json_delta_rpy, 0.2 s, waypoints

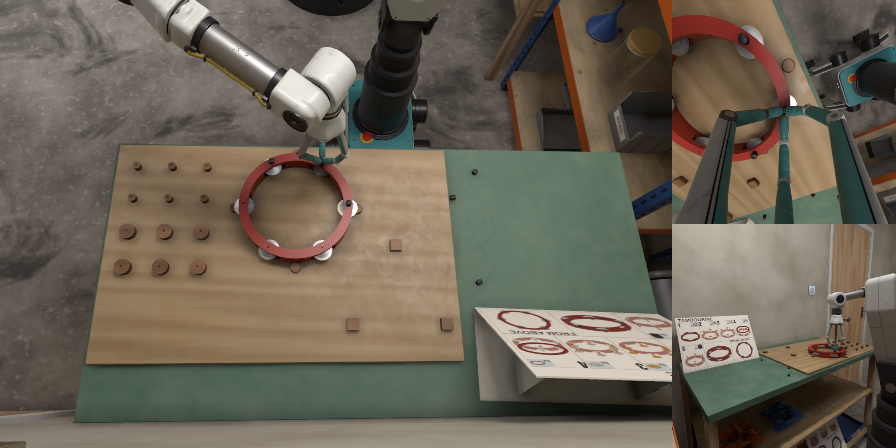R 410 -215 74, 0 0 -100, -54 84 0, 5, tips 0 -9 199, 7 5 200, -8 5 200. Base. Camera 900 -238 1020, -33 5 -94, 0 100 6

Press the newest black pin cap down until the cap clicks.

{"arm": {"grip": 0.00, "thumb": {"thumb_x": 0.0, "thumb_y": 3.7, "thumb_z": 0.0}, "index": {"index_x": -4.0, "index_y": -2.4, "index_z": 0.0}, "middle": {"middle_x": 3.7, "middle_y": -2.3, "middle_z": 0.0}}, "base": {"forward": 0.0, "left": 0.1, "turn_left": 0.0}}
